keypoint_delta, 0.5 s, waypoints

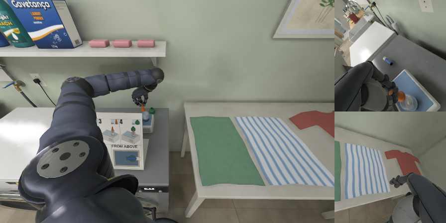R 510 261 90, 0 100 0, 67 0 74, 96, tips 15 -12 123, 24 105 124, 6 106 125, -10 40 66, -21 39 60. L -150 444 562, 0 100 0, 98 0 -19, 2, tips 15 -35 125, 23 -49 125, 7 -56 126, -10 -42 58, -22 -42 52. Base. Head 42 42. Camera 646, 0 67 74, 100 0 0

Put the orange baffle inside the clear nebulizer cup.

R500500500499500500499500500t500500500i499500500m500500500r499500500l501499500 L510511495496500501505500499t500492498i499503499m500506498r500499499l501501501 B500500500 E498500
